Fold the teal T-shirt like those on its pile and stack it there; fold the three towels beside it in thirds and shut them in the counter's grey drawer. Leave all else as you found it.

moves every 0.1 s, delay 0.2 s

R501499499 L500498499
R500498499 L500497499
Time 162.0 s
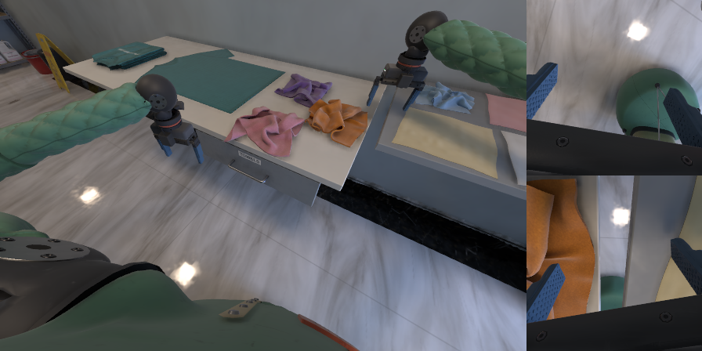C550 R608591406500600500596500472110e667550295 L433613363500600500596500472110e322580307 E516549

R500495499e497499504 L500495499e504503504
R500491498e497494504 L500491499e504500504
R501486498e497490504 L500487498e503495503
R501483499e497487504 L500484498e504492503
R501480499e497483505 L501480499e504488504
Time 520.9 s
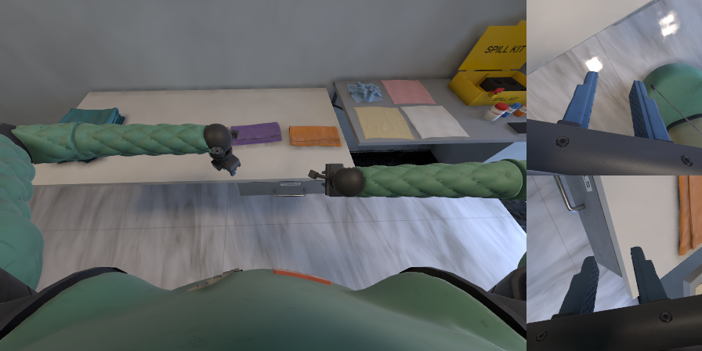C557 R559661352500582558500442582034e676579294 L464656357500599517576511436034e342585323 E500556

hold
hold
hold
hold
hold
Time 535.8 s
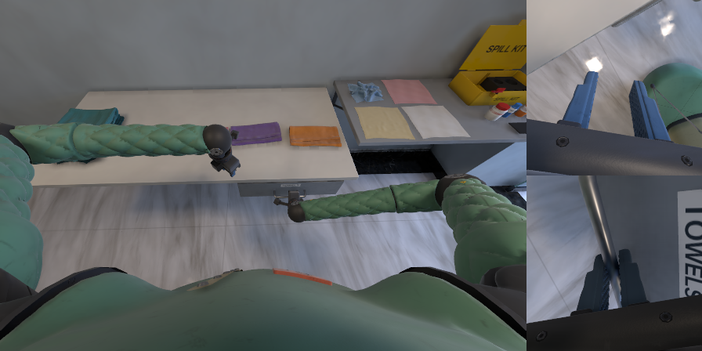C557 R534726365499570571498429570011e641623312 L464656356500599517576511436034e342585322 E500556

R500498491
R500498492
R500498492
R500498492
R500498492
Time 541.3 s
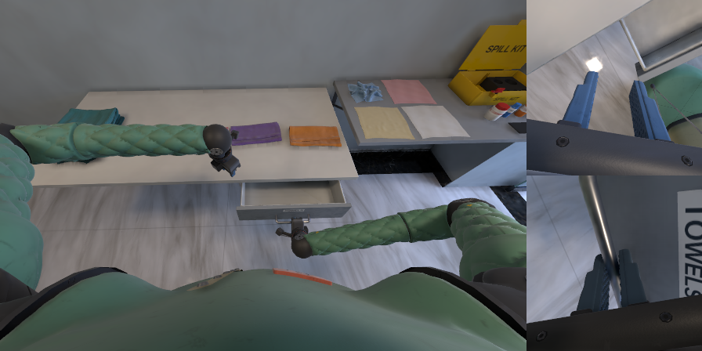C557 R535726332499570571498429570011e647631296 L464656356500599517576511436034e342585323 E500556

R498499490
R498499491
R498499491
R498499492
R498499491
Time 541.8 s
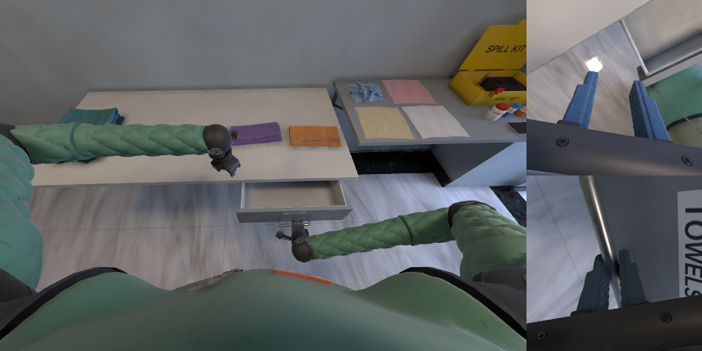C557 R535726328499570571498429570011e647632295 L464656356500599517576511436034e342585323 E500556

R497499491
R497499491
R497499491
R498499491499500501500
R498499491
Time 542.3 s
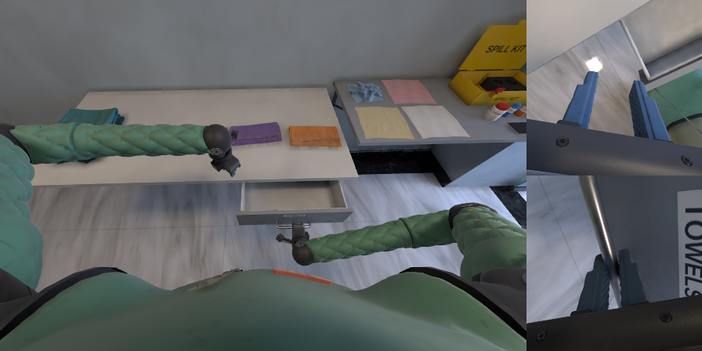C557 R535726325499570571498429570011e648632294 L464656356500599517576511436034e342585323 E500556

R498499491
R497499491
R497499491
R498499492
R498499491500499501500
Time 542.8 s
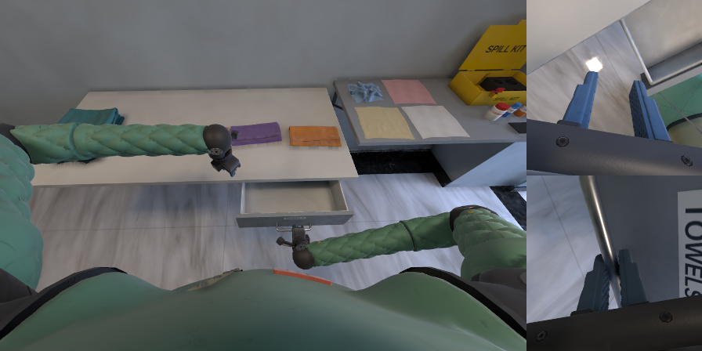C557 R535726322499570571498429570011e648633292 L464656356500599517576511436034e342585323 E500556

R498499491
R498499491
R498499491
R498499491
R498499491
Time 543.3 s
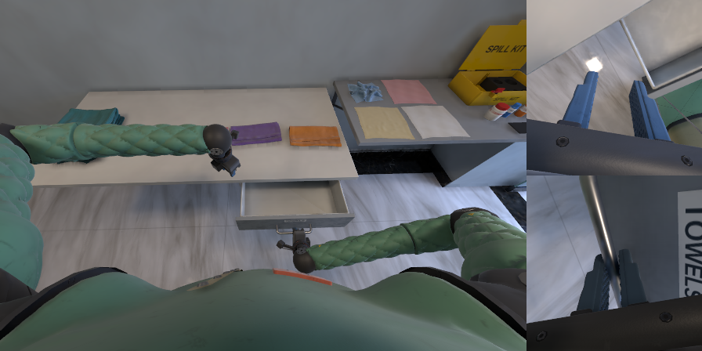C557 R535726319499570571498429570011e649634291 L464656356500599517576511436034e342585323 E500556

R498499491
R498499491
R498499492
R498499492
R498499491
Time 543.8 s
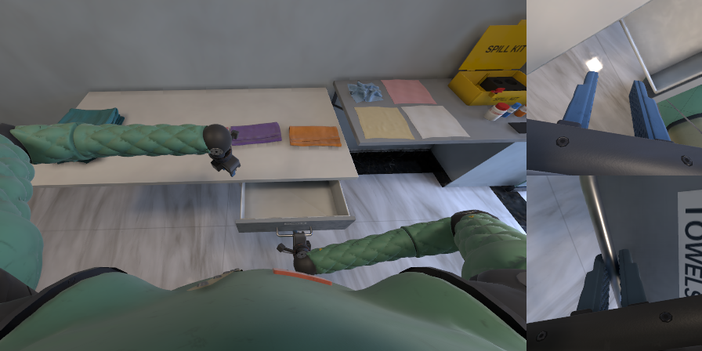C557 R535726316498570571498429570011e649634289 L464656356500599517576511436034e342585323 E500556

R498499490
R498499491
R498499491
R498499491
R498499490
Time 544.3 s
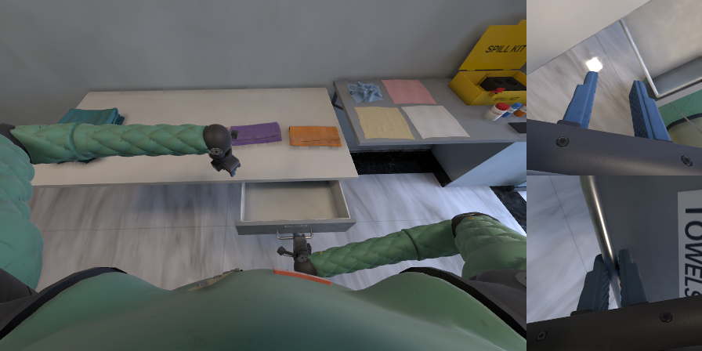C557 R535726313498570571497429570011e649635287 L464656356500599517576511436034e342585323 E500556

R498499491
R498499491
R498499491
R498499491
R498499491
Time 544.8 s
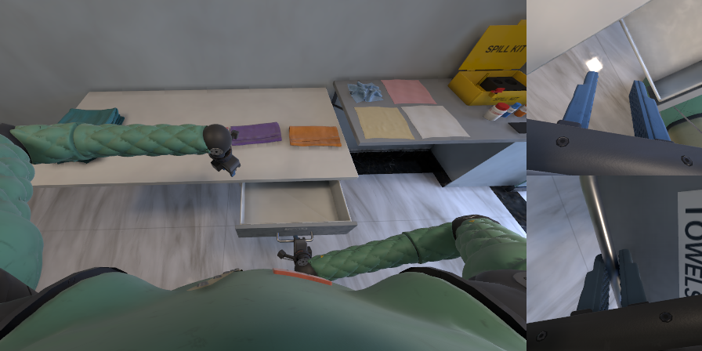C557 R535726310498570571497429570011e649636286 L464656356500599517576511436034e342585323 E500556

R498499491
R498499491
R498499491
R498499491
R498499491
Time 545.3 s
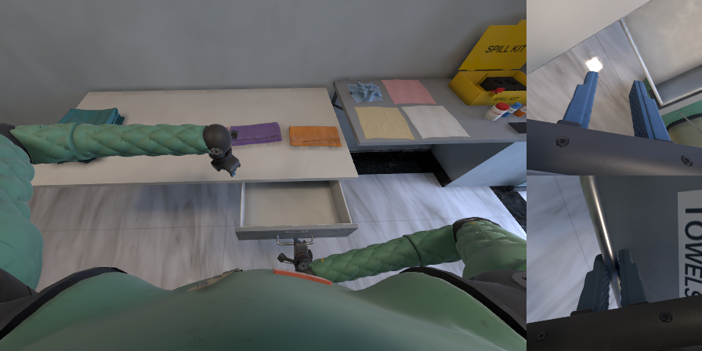C557 R535726307498570571497429570011e649637284 L464656356500599517576511436034e342585323 E500556

R498499491
R498499492
R498499492
R498499491
R498499491
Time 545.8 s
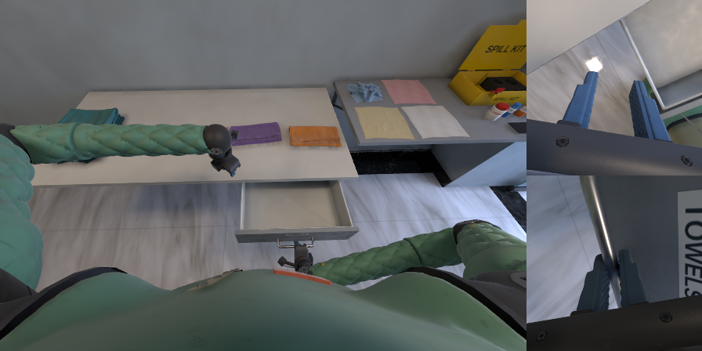C557 R536726304498570571498429570011e650637283 L464656356500599517576511436034e342585323 E500556

R498499491
R498499491
R498499491
R498499491
R498499491
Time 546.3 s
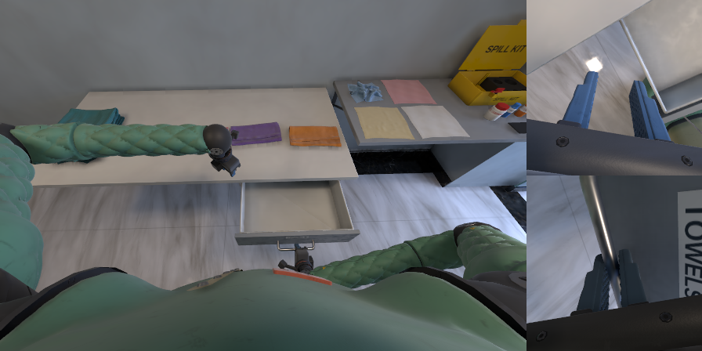C557 R536726301498570571498429570011e650638281 L464656356500599517576511436034e342585323 E500556

R498499491
R498499492
R498499492
R498499491
R498499490
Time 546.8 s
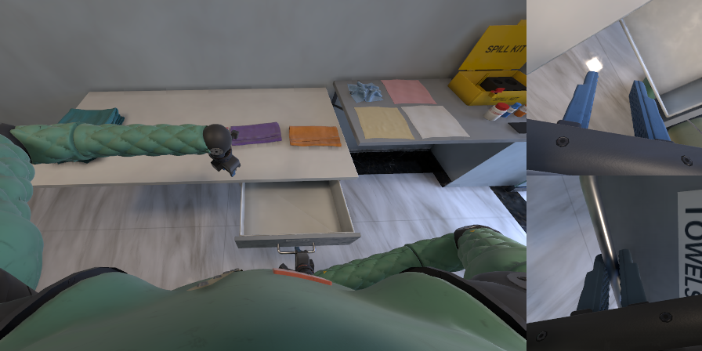C557 R536726298498570571498429570011e650639280 L464656356500599517576511436034e342585323 E500556

R498499491
R498499491
R498499492
R498499493
R498499495
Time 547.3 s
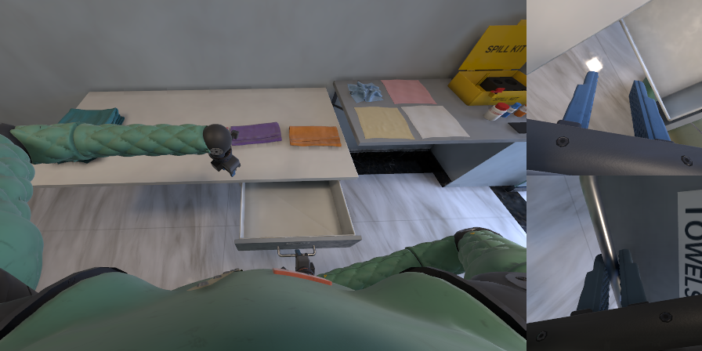C557 R536726295498570571498429570011e650639278 L464656356500599517576511436034e342585323 E500556

hold
hold
hold
R500499499500500500500
hold
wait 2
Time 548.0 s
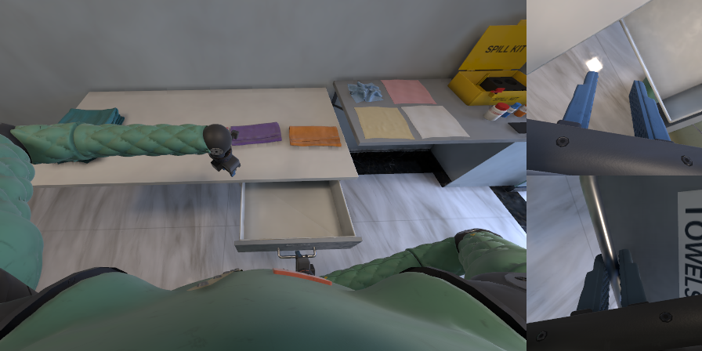C557 R536726293498570571497429570011e650640277 L464656357500599517576511436034e342585323 E500556

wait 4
R500499499500500500514
hold
hold
hold
R500499500500500500506
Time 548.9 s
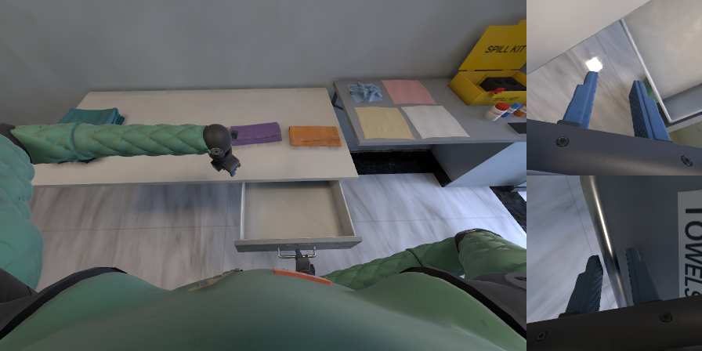C557 R536726293498570571497429570025e650640277 L464656357500599517576511436034e342585323 E500556

hold
R500498498
R499495491500500501500
R498491484
R499484480
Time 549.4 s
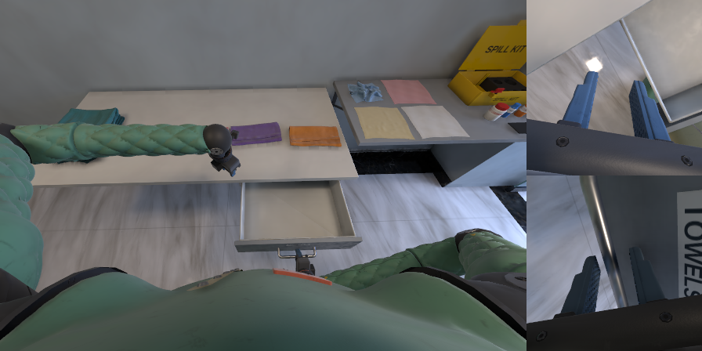C557 R536726293498570571497429570031e650640277 L464656357500599517576511436034e342585323 E500556

R500477481499500501504
R501469489494502501500e510489502
R502462498489504502505e513482508 L501499500
R504457504485505503500e516476511 L501499501
R505456506484506503500e518474510 L502499503
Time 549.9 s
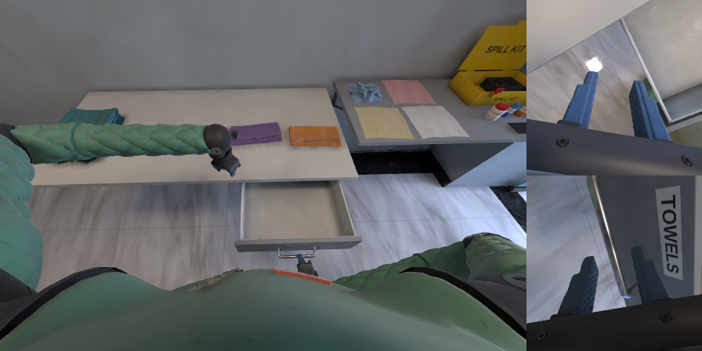C557 R536715286498574567500433574036e653638274 L464656357500599517576511436034e342585324 E500556

R506466510484507503500e515476511 L503499504498499500500
R507477514485509504504e513478511 L505498505496498499503
R508486525486511505500e512476514 L509499508494497499500
R509490536486512504500 L513500512493496498505
R510493544487511504500 L516500516492496498500
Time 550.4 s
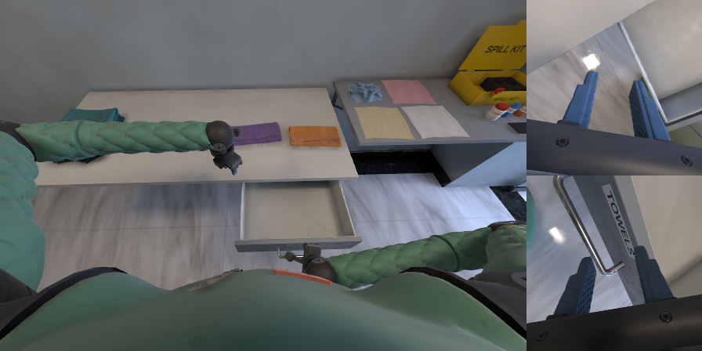C557 R539698291499590544514457589040e661627279 L466656359500599513578508437037e343585325 E500556

R511493547488511504503 L516501517492496498500
R513492549488512504500 L518501518493496499500
R513491547489512504500e507475517 L519501518494495499500
R516489546491513504500 L520502521496494498500
R518486545493513503500 L520503523499493498503
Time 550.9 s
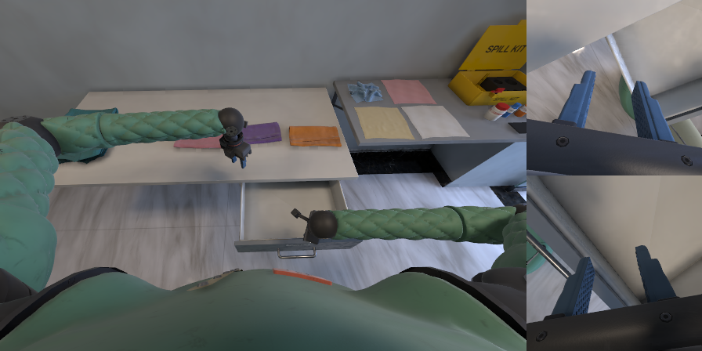C557 R545695314500597523536479591043e666615285 L474657367502600500582498443039e352587331 E500556

R519484545494514503500 L522504524500493498500
R520484544495514503500 L523505525500493499504
R521484544495513502500 L523506526500493499500e528507517
R521485544495513502503 L524506526500493498500e529505517
R521486544495513503500 L524506527500494498500e529507515
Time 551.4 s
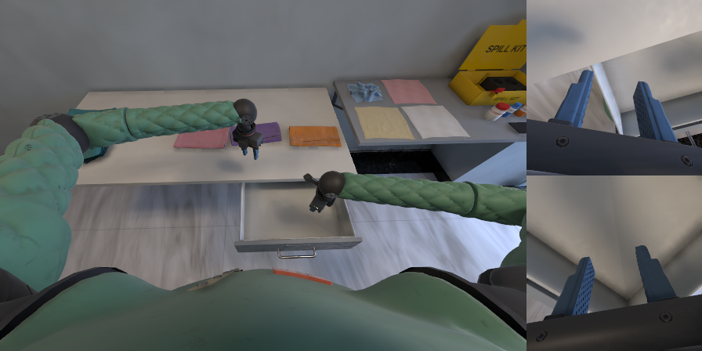C557 R554688337498599511558492581043e670604289 L486660380505600497588494454043e363591339 E500556

R522487545495513503500 L524506527500494498500e531509514
R522489544496513502500 L523506526500493499500e531508514
R522490545497513502500 L524506527500493499500
R523491545497513502500e496495512 L525506528500493498500
R523491546498513502500e494496514 L525506527500493498503
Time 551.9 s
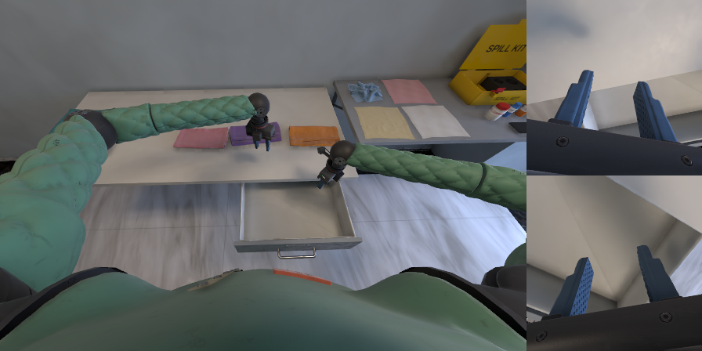C557 R566683361495600503575502566046e671597291 L498664394508600497593492465043e377594346 E500556

R523492547499513501500e493498515 L526506528501493499500
R523493546499513501500 L526507528501494499500
R523494545498512502500 L525507528501494499500
R522494546498513502500 L525508528500493499500
R521495548499514502500 L525508528500493499500
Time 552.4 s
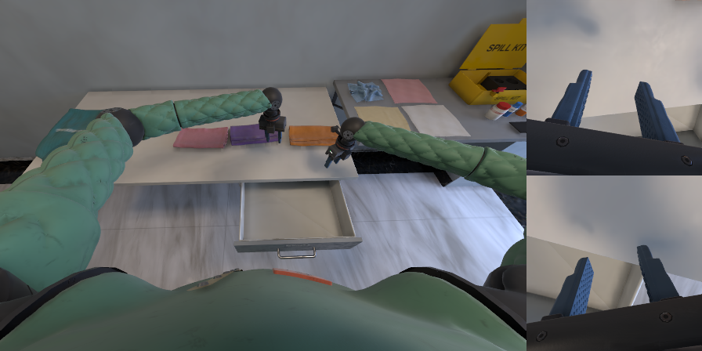C557 R578679384492600500588507547046e669594296 L511668409510599497596489475046e392597352 E500556

R520497547499513501500 L524509528501493498500
R519499548499512501500e480506526 L524510528501493498500e543505507
R518501548499511502500e477506529 L523512527501494498500
R517504549499511502500 L522513527501494499500
R516508547499510501500 L521515526501494499500
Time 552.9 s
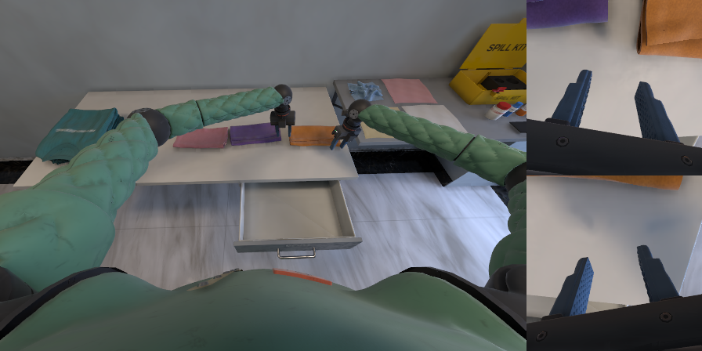C557 R588679409488599499596512526046e663596304 L524674424513599498598487488046e410600355 E500556

R513509544499510501500 L520515524501495499500
R511510541499509501500 L518515522501495499500
R509510535500508501500 L515513518501496499500
R507509529500507501500 L512511514501496499500
R505508522500506500500 L508508511501497499500
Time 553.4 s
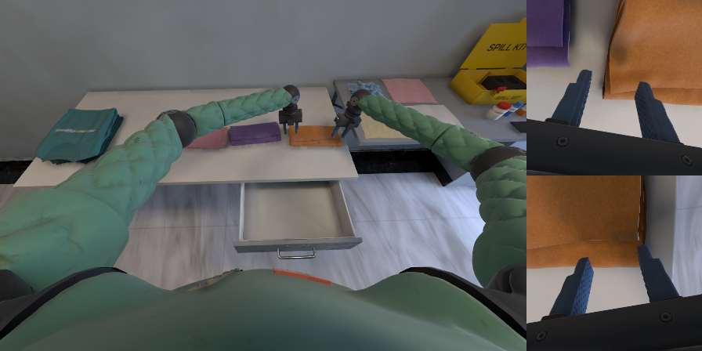C557 R596684432484599498598516509046e651600316 L535682436514599499599486497046e429603356 E500556

R503506515500504500500e476505520 L506505508501498499500
R501503507
hold
hold
L499498499
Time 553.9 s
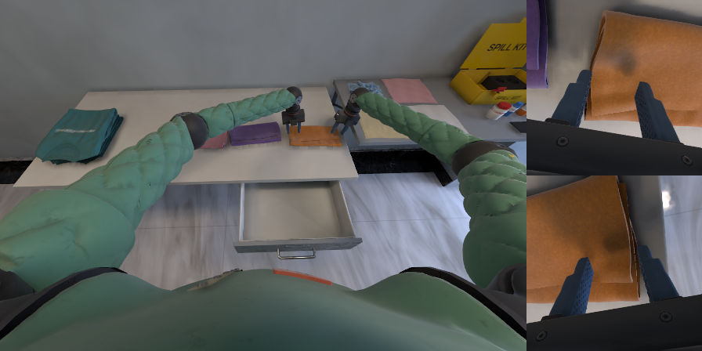C557 R598688441483599499599517501046e643601322 L539686441515599500599485500046e438604355 E500556

hold
hold
R498497500 L499498499
L498497499
R498497499 L498497499
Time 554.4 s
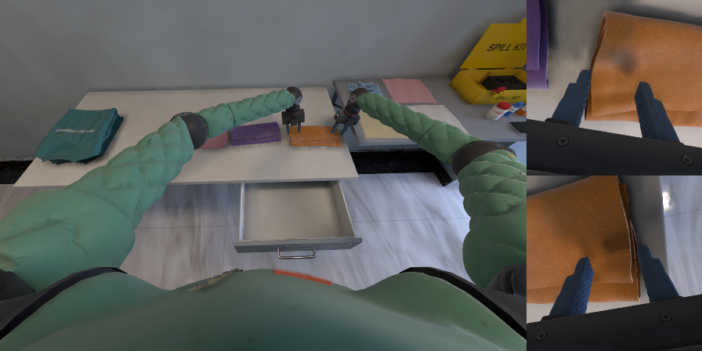C557 R598688441483599499599517501046e643602323 L539686441515599501599485500046e438604356 E500556

hold
hold
R499498499
R499503500500501499500 L499504499
R499510501501501499500 L498514499499499500500
R499515501 L498520499
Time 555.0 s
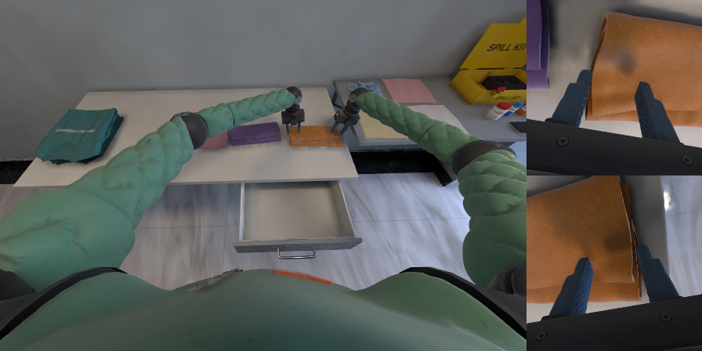C557 R598688441483599499599517501046e643601323 L538686441515599501599485500046e438604356 E500556

R499516500 L499520499
R499511499500500499500 L500514499
R499504498500500499492 L500507498500500499494
R498502498500500500500 L499502499
R497501498500500502490 L501501499500500498490
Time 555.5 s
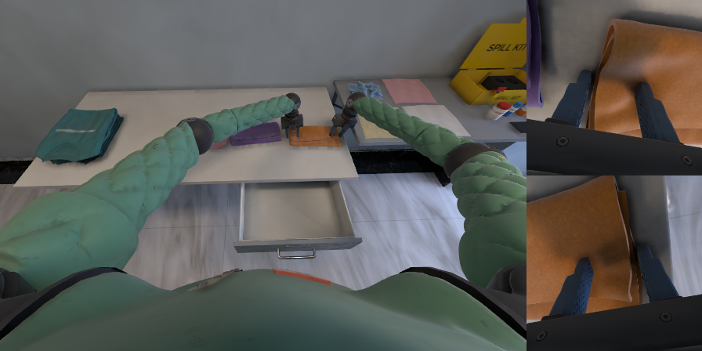C557 R598694442485599500599515500046e641604324 L538694442516599500599484501046e442608354 E500556

R497501499500500503500 L502500499500500497500
R497501499500500503495 L502501499500500497492
R495500499500500503500 L502501498500500497500
R496500498500500503492 L501500498500500497495
R495500498500500503500 L502500498500500497500
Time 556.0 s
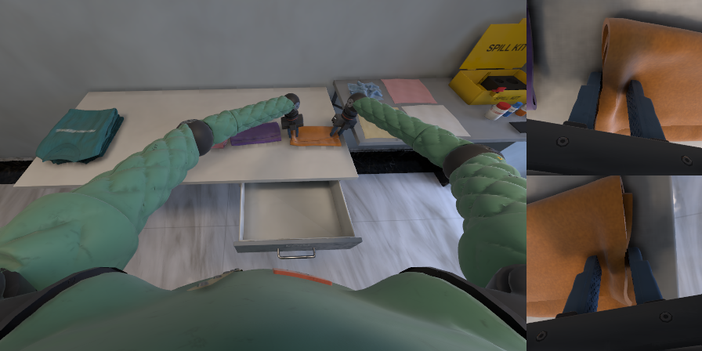C557 R597694443481598500598519500029e640605324 L540694442520598500598480501028e442609354 E500556

R496499498500500503495 L502500499500500497493
R495499498500500503500 L503499499500500497500
R496499498500500503492 L502500498500500497493
R495499499500500503500 L502499498
R496500499500500502493 L501500498501500498493
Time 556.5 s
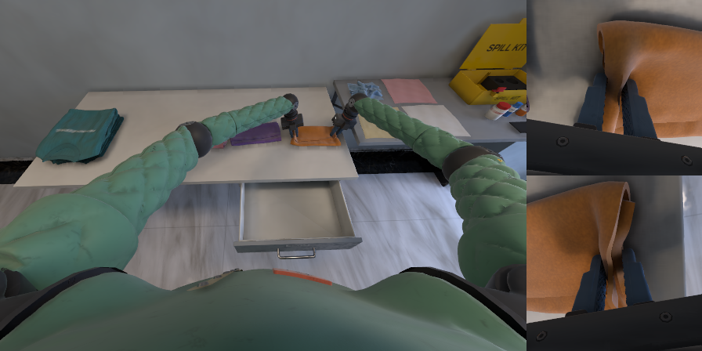C557 R595694442475597500597525500013e641606323 L541694442526597499597474501014e441611353 E500556

hold
R498501498500500500494 L500500498500500499494
R498500498500500500494 L500500499500500500494
R499501498500500500495 L500501499500500500494
hold
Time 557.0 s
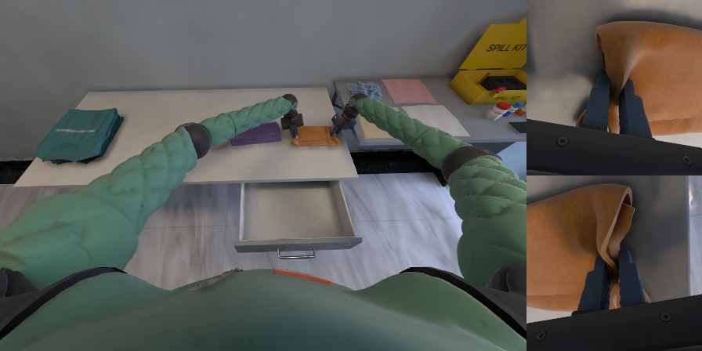C557 R594693443472596500596528500010e640607323 L542694442528596500596472501011e440612353 E500556

L499500498
hold
R498500498
hold
hold
hold
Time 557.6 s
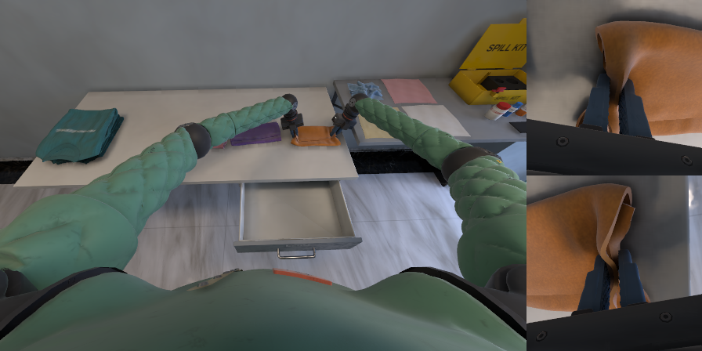C557 R594693443472596500596528500010e640607323 L542694442528596500596472501011e440612353 E500556

R499497498 L499497498
R499493498 L499493498
R500488499 L499488499
R500485499 L498484499
R500480497 L497479497
R498476494 L495476495
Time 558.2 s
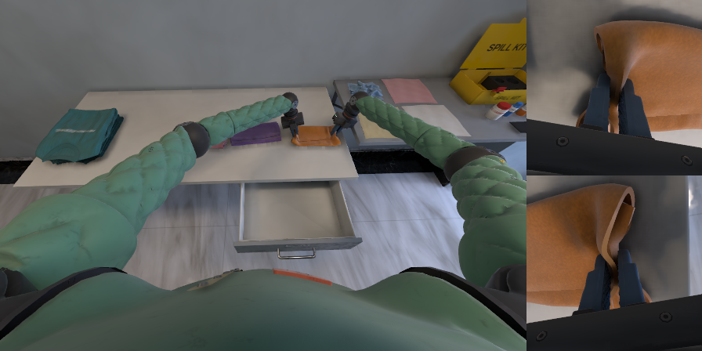C557 R594691442472596500596528500009e641606322 L542691442528596500596472501010e439611353 E500556

R496474490 L493475491
R493476487 L492476487
R493479484 L490479484
R492481482 L490480482e489495503
R491484479 L489484480
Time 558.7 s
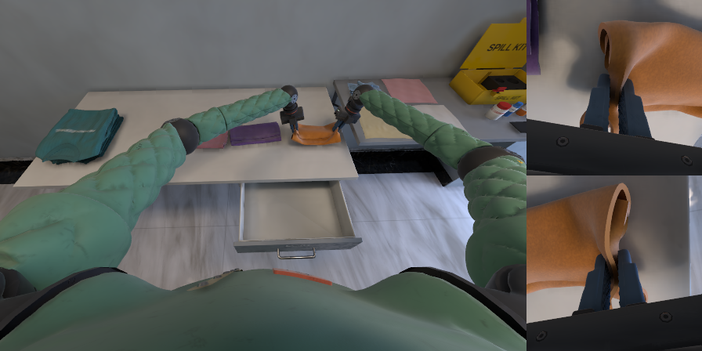C557 R593680438472596500596528500009e647602319 L540680438528596501596472501010e430608354 E500556

R490487477e506497496 L488486478
R489489477 L488489477
R490490477 L487490477
R489492477 L488492477
R491494479 L488494478
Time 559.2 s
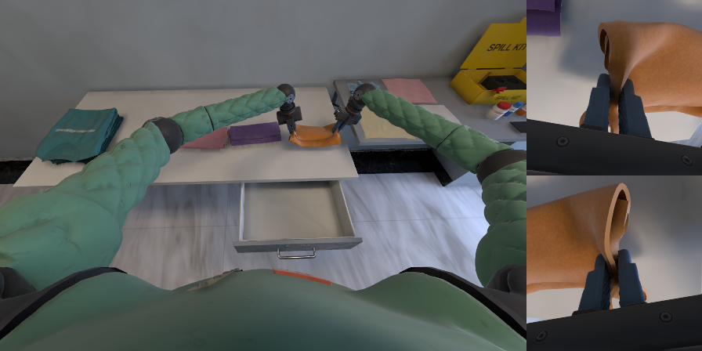C557 R588673428472596500596528500009e654599313 L535673428528596501596472501010e417607353 E500556

R491496481 L489496481
R492497483 L491497483
R494498487 L493498487
R496498490 L494499490
R497499494 L496499494
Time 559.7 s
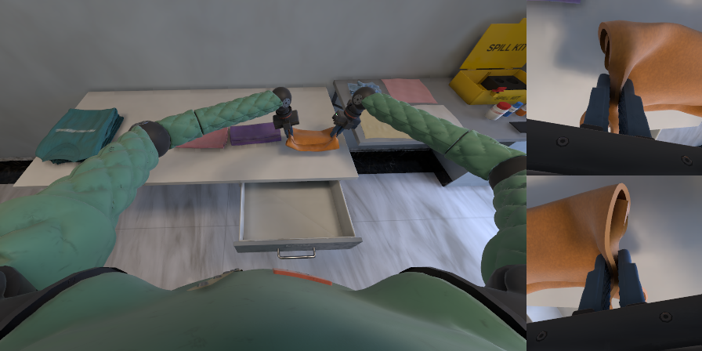C557 R584671419472596500596528500009e658599308 L530671418528596500596472501010e408608351 E500556

hold
hold
hold
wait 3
R498498494 L496499495
R496499489 L495499489e500500500
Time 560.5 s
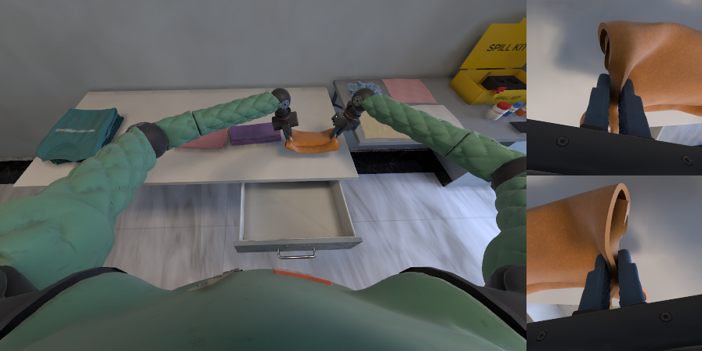C557 R583671417472596500596528500009e659599307 L529671417528596500596472501010e406609350 E500556

R495499482 L492499483
R494499478 L491499479
R492500473 L489500473
R490501470500499499500e505500493 L488500469
R489502465e506499491 L487502466
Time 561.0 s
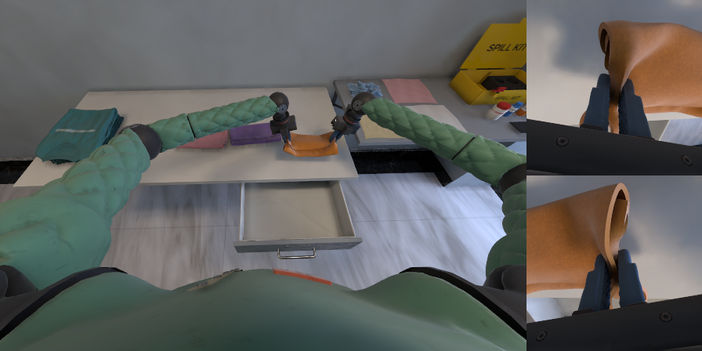C557 R580671410472596500596528500010e662599303 L527671409528596500596472501010e401609349 E500556

R489501463 L486503463
R489503462 L486503462
R489503462 L486503462499499501500e484506490
R488504461 L486504461e484505490
R489503462 L486504462e483505489
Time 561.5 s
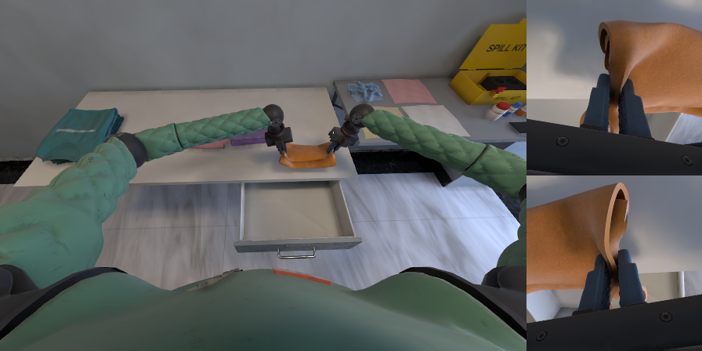C557 R575673393473596500596527501010e668597296 L521673392528596501596472501011e390613343 E500556

R489504462 L486504462500500500500e484507488
R489504462 L486504462e484507488
R488505462500499500500 L486505461e485508487
R488505462 L486506461e485507487
R490506463 L487506463e487507487
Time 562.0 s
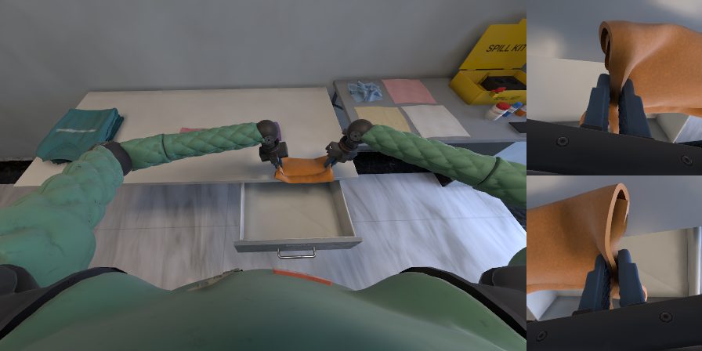C557 R569675374472596500596528501010e672597288 L515675374528596501596472502011e380615337 E500556

R490508462 L487508462e487508487
R490510463499499499500 L488509463500499500500e488509486
R491512464 L488512463e489509486
R493517467 L490517466
R495523470 L492522470
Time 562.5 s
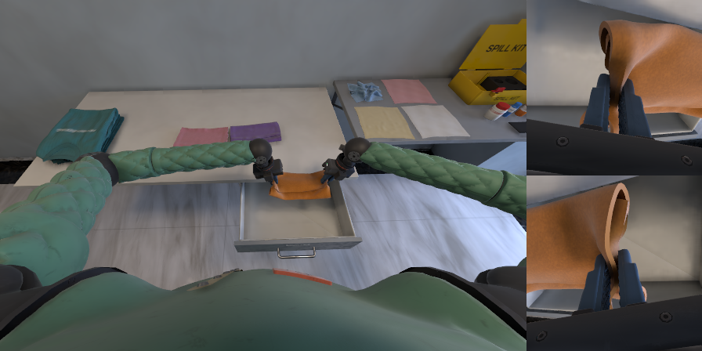C557 R563680356472596500596528502010e675597281 L509679355528596501596471503011e371619330 E500556

R496529474 L493529473
R497533479 L495533477
R499535485500499499500 L496535484500499501500
R500536490 L496536489e504513491
R501538494 L497538493e505512493
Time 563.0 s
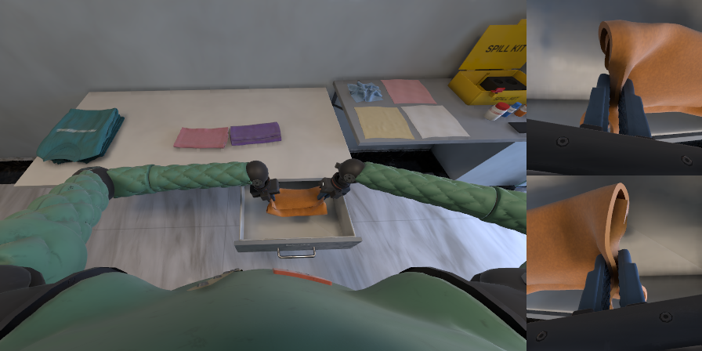C557 R561693344472596499596528502010e676601277 L507693342528596501596472503011e368626322 E500556

R500538495e491516504 L498539495
R501537497e491516504 L498538497
R501533497e491515504 L498534498
R501530497 L498530498
R501525498 L498525498
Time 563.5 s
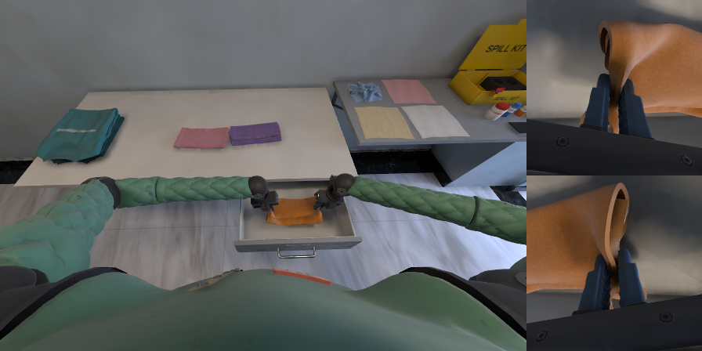C557 R561712341472596499596528503010e672609276 L507712340528596501596472504011e370633317 E500556

R502519499 L498519499
R501514499 L498514499
R501508499 L498508499
hold
hold
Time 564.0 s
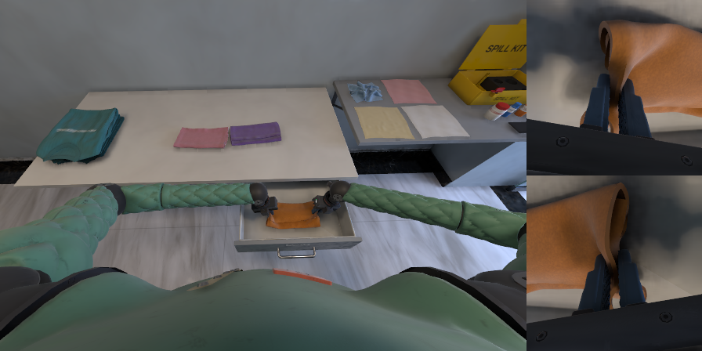C557 R561723341472596499596528503010e669614277 L507722339528596501596472504011e372638314 E500556

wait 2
R501500500 L498501500
R500502500 L499503500
R500504500 L499505500
R500504499 L499505500
R499504500 L499505499499500500500
R499505500501500499500 L499506499
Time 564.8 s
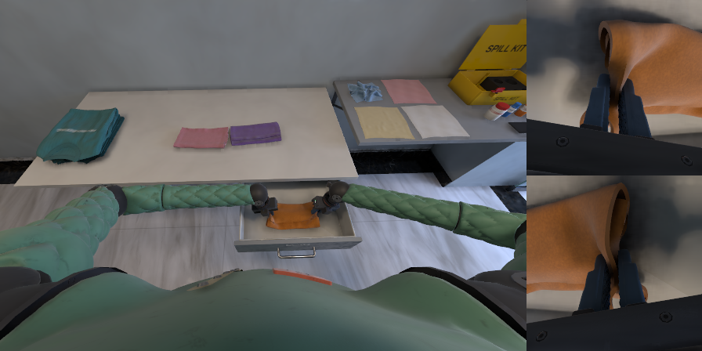C557 R561724341472596499596528503010e668615277 L507724339528596501596472504010e372638313 E500556

R500505500 L499506499500500500500
R500505499 L499506499
R500505499500500500500 L500506499
R500506499 L500506499
R500505500 L499505499
